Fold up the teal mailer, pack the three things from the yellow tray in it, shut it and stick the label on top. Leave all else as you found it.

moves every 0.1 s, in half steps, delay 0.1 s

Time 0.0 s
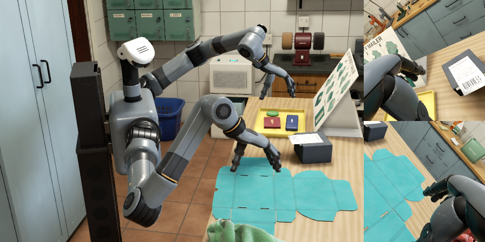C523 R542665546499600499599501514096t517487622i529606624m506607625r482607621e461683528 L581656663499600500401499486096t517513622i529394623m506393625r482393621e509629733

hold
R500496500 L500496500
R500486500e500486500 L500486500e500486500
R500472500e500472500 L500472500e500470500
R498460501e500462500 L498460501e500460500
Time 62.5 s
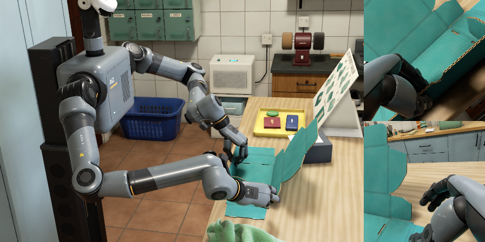C523 R548694554517568571597500476052t517513624i527581625m506581624r487540567e427665533 L535701623492600503407491535000t516459622i524444624m506446624r487449620e503649721

R524518489521528492500
R529518492521526492500
R542516498515522493500
R555516499507520496500
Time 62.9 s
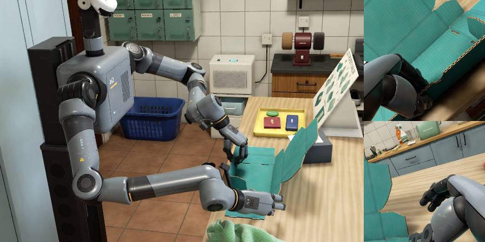C523 R554697552536554576591500457052t517513624i527581625m506581624r487540567e425671538 L535701623492600503407491535000t516459622i524444624m506446624r487449620e503649721

R566516501502518500500
R568516503500516502500
R570516502498516500500
R564516504498514500500
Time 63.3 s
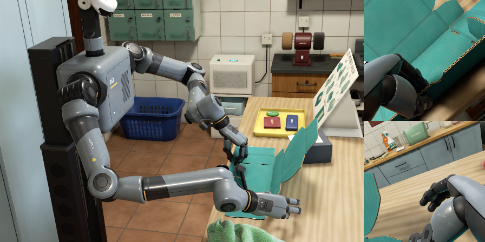C523 R568699553546552572584500446052t517513624i527581625m506581624r487540567e435673544 L535701623492600503407491535000t516459622i524444624m506446624r487449620e503649721

R541510502500510500500
hold
R504504497
hold
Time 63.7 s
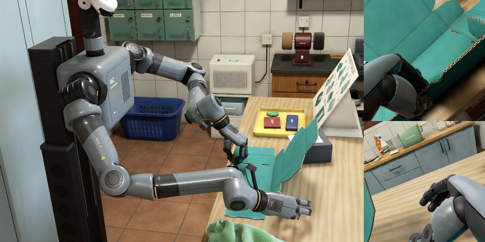C523 R575700553550552569581500442052t517513624i527581625m506581624r487540567e442673549 L535701623492600503407491535000t516459622i524444624m506446624r487449620e503649721

R504504499
hold
R506504499
R507506496
hold
R504504499
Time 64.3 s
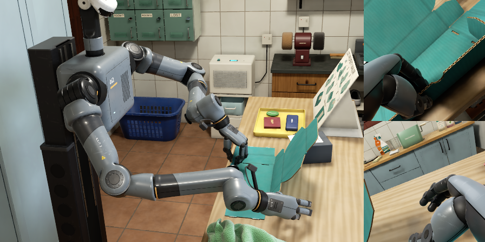C523 R575701553550553569581500441052t517513624i527581625m506581624r487540567e443673549 L535701623492600503407491535000t516459622i524444624m506446624r487449620e503649721

hold
hold
R496516519
R487526539
R479518537502500500500
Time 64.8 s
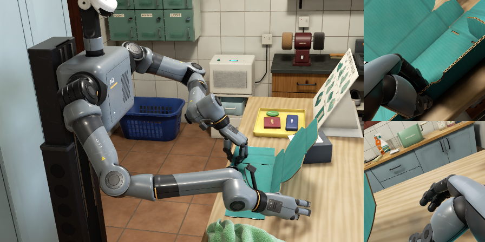C523 R574703556550553569581500442052t517513624i527581625m506581624r487540567e442674550 L535701623492600503407491535000t516459622i524444624m506446624r487449620e503649721

R471500526504500497500
R464490525507498496500
R463482530511498494500t500498500
R470480535513496491500
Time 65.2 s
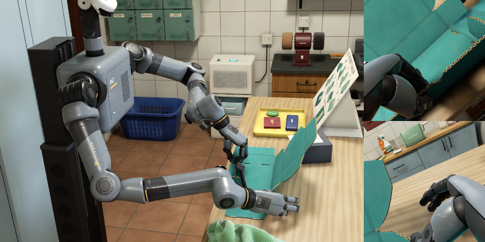C523 R567701562551549571581500442051t517514624i527581625m506581624r487540567e434679552 L535701623492600503407491535000t516459622i524444624m506446624r487449620e503649721

R480486543513494491500
R497492547513488491500t500498499
R512496551513480493500t500497499
R525502544509476496500
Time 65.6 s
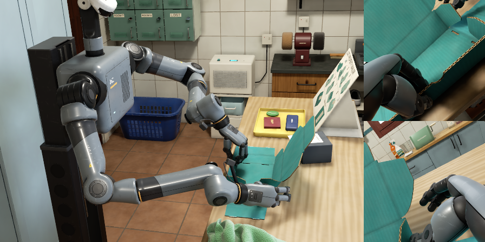C523 R563698572548538579585500448051t516513623i527581625m506581624r487540567e428681553 L535701623492600503407491535000t516459622i524444624m506446624r487449620e503649721

R528506537505476497500t501502500i500497500m500497500
R520506527504482499500t501505501i500495500m500495500e534478487
R509506516502490500500t501506501m500495500
R502506510500494500500t500505500i500495500m500495500
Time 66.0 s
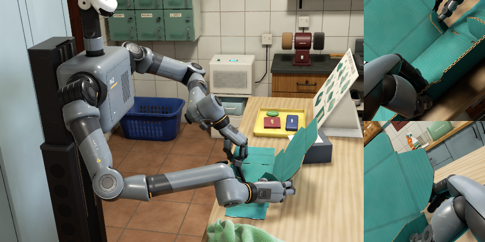C523 R567698580536534587592500462046t517515623i526578625m506578624r487540567e436676548 L535701623492600503407491535000t516459622i524444624m506446624r487449620e503649721

R498508511500496502500t500504500i500501500m500495500
R498508511t500504500i500501500m500495500
R498508509500498500500t500503500m500495500
R498508509500496500500t500499500m500495500
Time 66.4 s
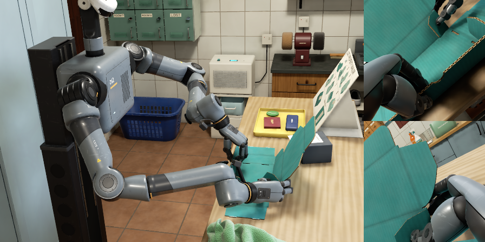C523 R566699582534534588593500464038t517520623i526577625m506572624r487540567e437676549 L535701623492600503407491535000t516459622i524444624m506446624r487449620e503649721

R498508509m500495500
R498508509500498500500m500495500
R498508509500498500500m500495500
R497508507500498500500m500495500
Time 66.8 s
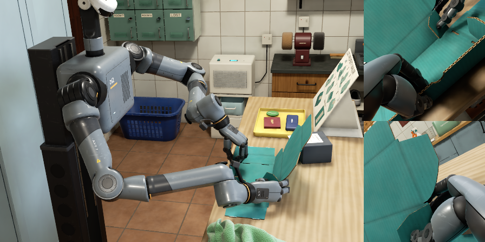C523 R564700584532534589594500466036t517519623i526577625m506566625r487540567e436676549 L535701623492600503407491535000t516459622i524444624m506446624r487449620e503649721

R498508509498496500500m500495500
R500508508m500495500
R500508508500498502500t500501500m500499500
R496508509500498502500t500508499i500496500m500497498r500500499
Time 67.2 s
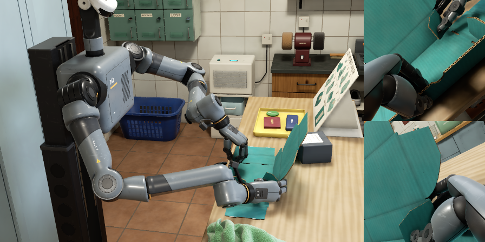C523 R563701586530534589595500468034t517519623i526577625m506561625r487540567e436677549 L535701623492600503407491535000t516459622i524444624m506446624r487449620e503649721

R496508509500496500500t501515497i499493499m500494496r500500497
Rt501518497i499491499m500491496
R500504502t501512497m500490496r500500497
R498504500t501508498i500494499m500487496r500500497
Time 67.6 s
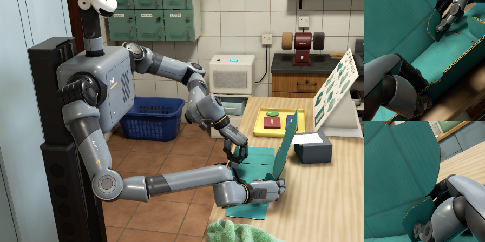C523 R562701587528534590595500470016t517532621i526570624m506560624r487540564e435677549 L535701623492600503407491535000t516459622i524444624m506446624r487449620e503649721

R498504500t500505499i500495499m500487496r500500497
R498504500i500496499m500488496r500500497
R498506500t500503500i500498500m500492497
R500506500t501501499i500501500m500499499r500500501
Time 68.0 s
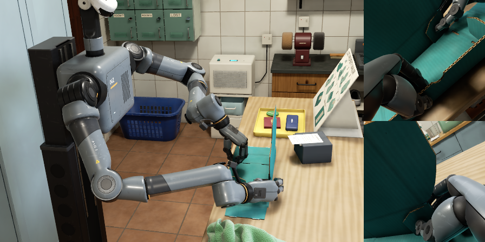C523 R561701588529534590595499470008t517535621i525564623m506555623r487540561e435677549 L535701623492600503407491535000t516459622i524444624m506446624r487449620e503649721

R504506497t501499500i500503501m500502500
R505506497t500498500i500504501m500503500
Rt500497500i500504500m500503500
R507504496t500497500i500504500m500502499
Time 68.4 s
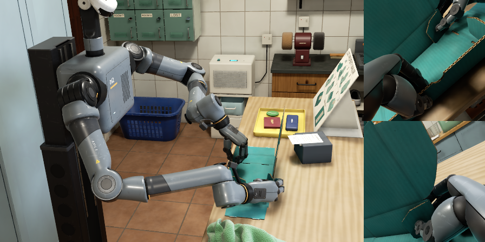C523 R562702587528534590595500470013t518534621i525567624m506560624r487540562e435677549 L535701623492600503407491535000t516459622i524444624m506446624r487449620e503649721

R507504495t500492500i501507500m500506499r500500501
R504502491t499481502i501513501m500518500r500500503
R504502487t499476502i501512501m500522500r500500504
R503502485t499477502m500516501
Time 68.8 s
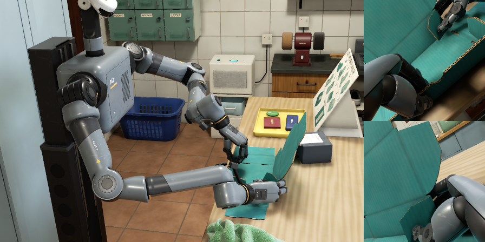C523 R562702586528534590595500470036t517522622i526577624m506572624r487540564e436677549 L535701623492600503407491535000t516459622i524444624m506446624r487449620e503649721

R504502487t500491501i500502501m500506501r500500502
R502504487t500500501i500499500m500500501
R501504485t500505500
R501502485m500499500
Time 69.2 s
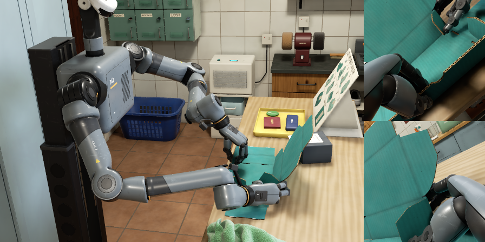C523 R562702583528534590595500470057t517508624i527581625m506582625r487540566e436676549 L535701623492600503407491535000t516459622i524444624m506446624r487449620e503649721

R503502483
R498502478
R494502471
R489502465
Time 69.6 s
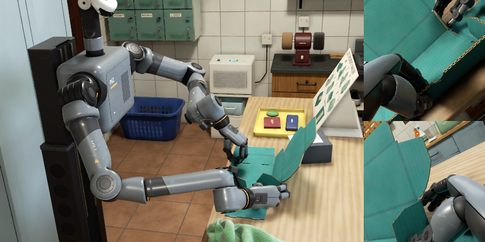C523 R561701579528534590595500470054t517511623i527580624m506582625r487540566e435676548 L535701623492600503407491535000t516459622i524444624m506446624r487449620e503649721

R488498462t500501500
R482492461500496500500
R475486458498490500500
R465480458496484503500t500501500
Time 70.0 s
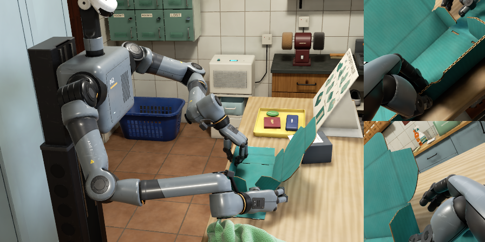C523 R557700571527535590596500472053t517512623i527580624m506581625r487540566e432675546 L535701623492600503407491535000t516459622i524444624m506446624r487449620e503649721

R464478462495482503500
R479486478496488501500
hold
R504502497
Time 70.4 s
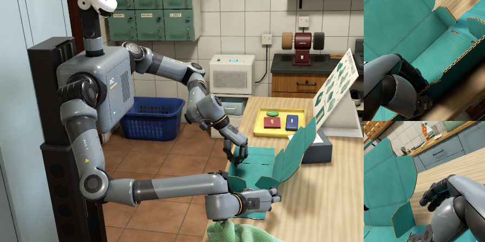C523 R550696565518538591598500481052t517512623i527581624m506581625r487540566e430672541 L535701623492600503407491535000t516459622i524444624m506446624r487449620e503649721

R504502499
hold
hold
R498496490491490494500t500498500i500503500m500502500 L498512502
R490490482479480488500 L498502502
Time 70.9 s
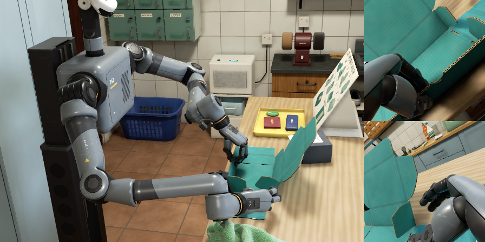C523 R550696565517538591598499482052t517512623i527581624m506581625r487540566e430672541 L535701623492600503407491535000t516459622i524444624m506446624r487448620e503649721

R488486480476476484500 L498500498
R484484483476476482500 L493500493
R482482483476476482500 L489500488
R480484482475476485500 L491500487
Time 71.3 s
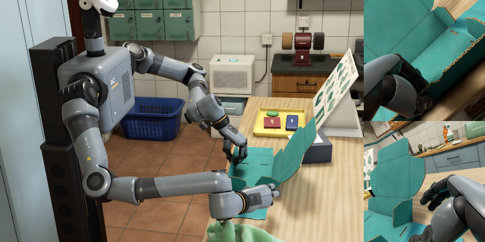C523 R547693560507553585599485501056t517511623i527583624m506583625r487540566e432669539 L534701622491600503407490535000t517459622i524444624m506446624r487449621e503649720

R482486481476476484500e507478484 L493500485
R480486484476476482500e505478485 L493500487
R480488484476476484500 L493500487
R478486484475476485500 L494498489500500502500
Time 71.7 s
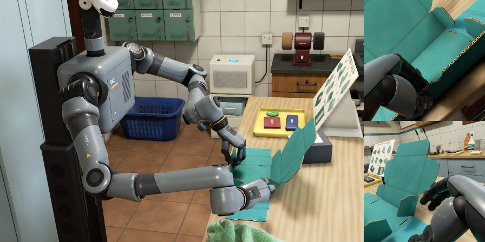C523 R542691555501567574594474522056t517510623i527583624m506583625r487540566e433665536 L532701619491599503407490535000t517459622i524444624m506446624r487449620e504650718

R478488484474478483500 L502490491504500511500
R478490484476478482500 L511478496506500519500
R476490484476476484500 L515472495505500524500
R477490486476476484500 L515472495505500524500
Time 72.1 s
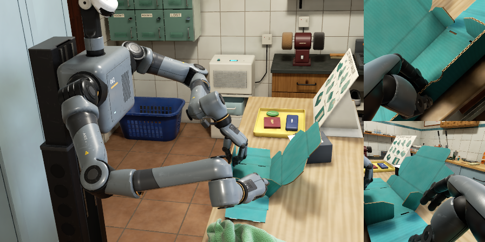C523 R537689551498580560585469543056t517510623i527583624m506583625r487540566e433662533 L533698618481598506408480534000t517459622i524444624m506446624r487449620e505648715

R477494486476476484500 L515472495505500524500
R475500487478478482500 L516474497507500523500
R476510491481480477500 L510484498
R475520497483482475500 L502496500501500504500
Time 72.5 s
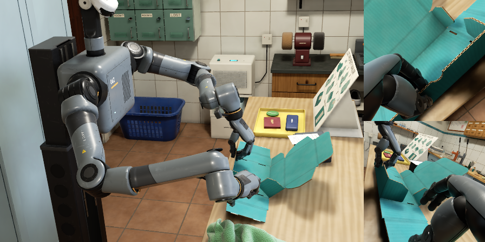C523 R532689548501589546571467562056t517510623i527583624m506583625r487540566e431660531 L536692617464593510413463533000t517459622i524444624m506446624r487449620e508644710

R476524501484484471500
R476530503486484470500
R480536504489486476500
R485542507492488481500
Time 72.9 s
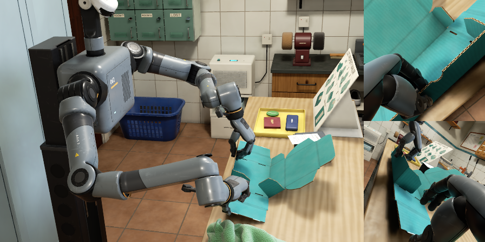C523 R527695547516592536554461574056t517510623i527583624m506583625r487540566e424663532 L536692617464593510413463533000t517459622i524444624m506446624r487449620e509644709

R495540515496494489500
R503534526
R510520539
R511508547500500500500e501506504
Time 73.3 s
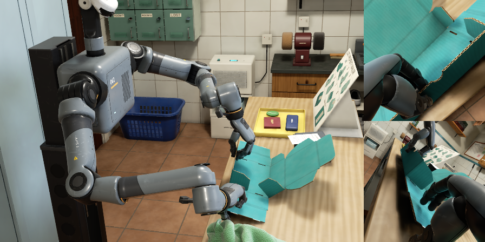C523 R527702552521591535548459577056t517510623i527583624m506583625r487540566e422667534 L536692617464593510413463533000t517459622i524444624m506446624r487449620e508644709

R506500529
R502500510
hold
hold
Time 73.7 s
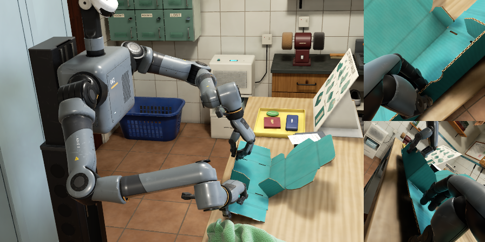C523 R528703557521591535548459578058t517509623i527583624m506583625r487540566e422668535 L536692617464593510413463533000t517459622i524444624m506446624r487449620e508644709

L492518502498500488500
L482534504495500476500e489514525
L479542506495500473500
L479540506495502473500
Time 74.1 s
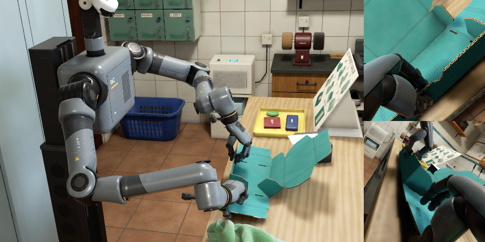C523 R528703557521591535548459577058t517509623i527583624m506583625r487540566e422668535 L534696617475597507410474534000t517459622i524444624m506446624r487449620e507646712

L486526503496502482500
Rt500502501 Lr500503499
L500502500
hold
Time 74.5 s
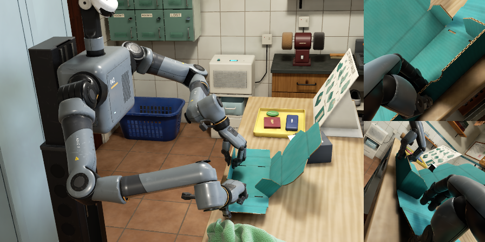C523 R528703557521591535548459577058t517509624i527583624m506583625r487540566e422668535 L532701618486599505408485535000t517459622i524444624m506446624r487449621e505649715

L500502500
L500506500
L498510500
R500500500 L498514500
Rt501502499 L498516500500500502500
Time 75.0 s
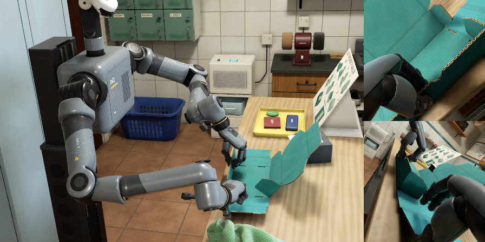C523 R528703557521591535548459577057t516510624i527583624m506583625r487540566e422668535 L532701618486599505407485535000t517459622i524444624m506446624r487449621e505649715

L498518500
hold
hold
Rt501500500
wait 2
R511480506500490500500
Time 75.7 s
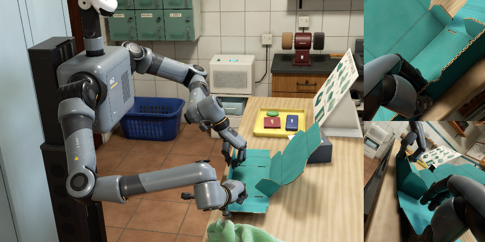C523 R528703557522591535548459578056t517511623i527583624m506583625r487540566e422668535 L532701618486599504407486535000t517459622i524444624m506446624r487449621e505650715

R521460514498482500500t500499500 L498520500
R526452519498484502500
R525454524496492503500t499500501
R524456528495498503500
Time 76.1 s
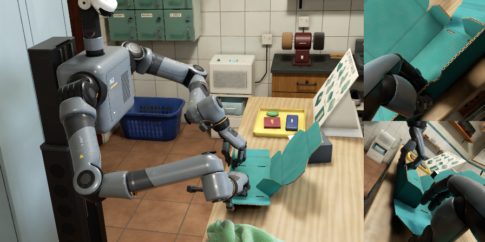C523 R531696560518592536541460582058t518509623i527583624m506583625r487540566e428665534 L532701617487599504407486535000t517459622i524444624m506446624r487450620e505650715

R523458532495500503500t499502501
R524462536495500503500t500503500
R524466540493500504500t500503500
R523472544493500504500t500503500
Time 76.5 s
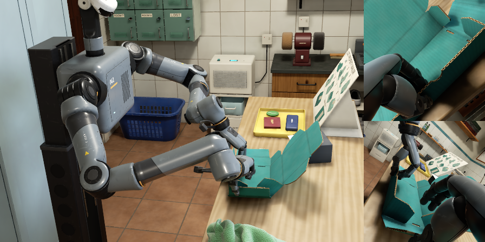C523 R535686566516594532541465584058t517508624i527583624m506583625r487540566e433663534 L532701617487599504407486535000t517459622i524444624m506446624r487450620e505650715

R524476546493500505500
R526482550493500505500
R527488552493500504500t499503499
R527494552493500504500
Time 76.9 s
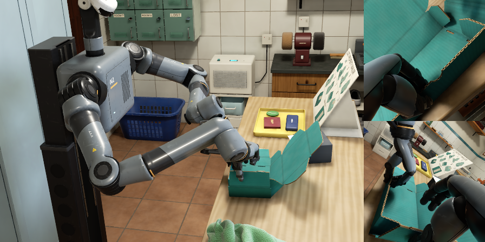C523 R540681576512596526542472586058t517509624i527583624m506583625r487540566e440660535 L532701617487599504407486535000t517459622i524444624m506446624r487450620e505650715

R527498552491500504500
R527504552491500504500t500502500
R526512550493500504500
R525522546495500503500
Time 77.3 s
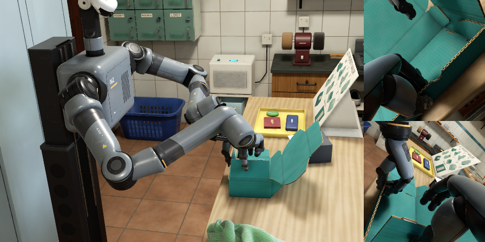C523 R545680588509598519543479588056t516511623i527583624m506583625r487540566e448659539 L532701617487599504407486535000t517459622i524444624m506446624r487450620e505650715

R525530542496500503500
R519540535
R513538522t500504500
R504506497
